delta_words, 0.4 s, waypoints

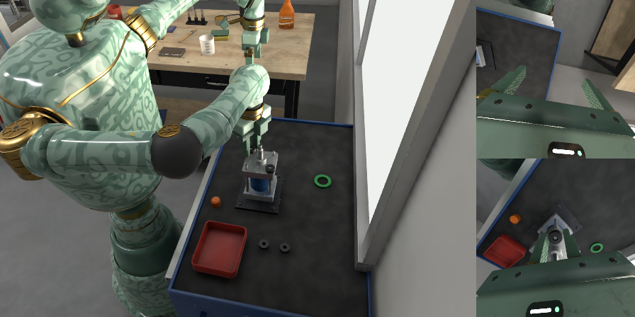R 2 654 687, 0 100 0, 67 0 74, 30. L 21 573 989, 0 100 0, 22 0 98, 110. Base. Camera 795, -4 71 70, 100 5 0

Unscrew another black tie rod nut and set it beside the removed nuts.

R up 1 cw 56 open 1 L right 0 B500500500
